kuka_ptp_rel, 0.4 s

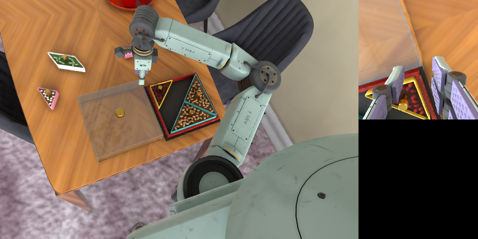R joints 54 94 -80 113 -82 97 -16, 673 21 836, 0 0 -100, 97 -24 0, 35. Torso joints 581. Base. Camera 236 164 1544, 30 -29 -91, -31 -93 19

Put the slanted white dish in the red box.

PTP_REL {A1 -16.86, A2 0.51, A3 -1.80, A4 -15.11, A5 -1.81, A6 -0.18, A7 -24.48}
